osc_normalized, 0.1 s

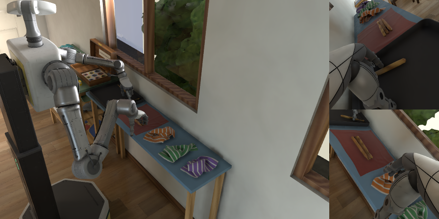R 416 -264 132, 0 0 -100, 90 43 0, 104, tips 9 -10 133, 25 112 135, 6 113 135, -11 113 131. L 627 192 22, 0 0 -100, 0 100 0, 57, tips 10 -1 134, 16 -101 135, 6 -47 80, -11 -43 71. Base. Camera -284 -1373 1137, 52 65 -56, 79 -61 3

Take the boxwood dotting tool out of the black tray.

[0.000, 0.000, 0.000, 0.000, 0.000, 0.000, -1.00, 0.000, 0.000, 0.000, 0.000, 0.000, 0.000, 0.000, 0.000, 0.000, 0.000, 0.000, 0.000, 0.000, -0.003, 0.016, 0.000, 0.000, 0.000, 0.04, 0.003, -0.025, -0.003, 0.000, 0.028, -0.006, 0.000, 0.000, 0.000, 0.000, 0.000, 0.000, 0.000, 0.000, 0.000]
